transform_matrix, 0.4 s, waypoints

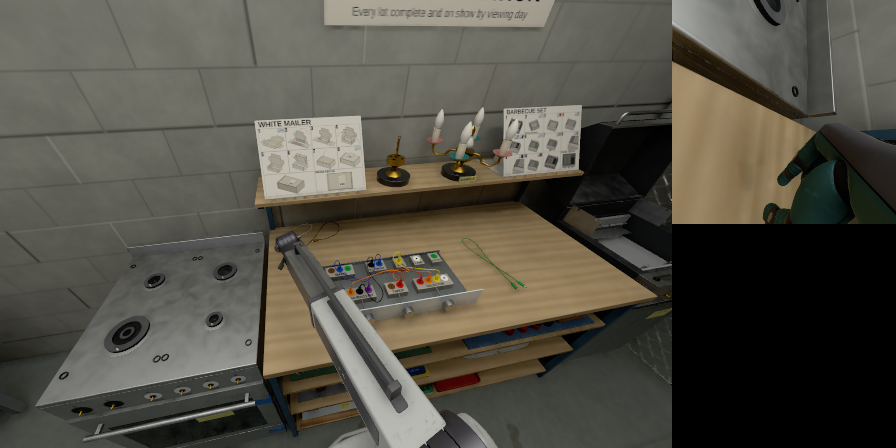R 835 170 53, 30 -44 -85, 73 68 -10, 7, tips 15 29 122, 15 66 123, 7 37 87, -9 31 78, -18 32 70. Base. Camera 38 152 825, 77 -18 -61, -23 -97 0
matrix: -0.620 0.727 0.296 0.835 0.589 0.680 -0.437 0.170 -0.519 -0.097 -0.850 0.053; gripper: 0.007; thumb: 0.015 0.029 0.122; index: 0.015 0.066 0.123; middle: 0.007 0.037 0.087; ring: -0.009 0.031 0.078; little: -0.018 0.032 0.070
base: 0.000 0.000 0.000

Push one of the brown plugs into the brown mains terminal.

matrix: -0.593 0.723 0.355 0.856 0.564 0.687 -0.457 0.154 -0.575 -0.071 -0.815 0.074; little: -0.018 0.032 0.071
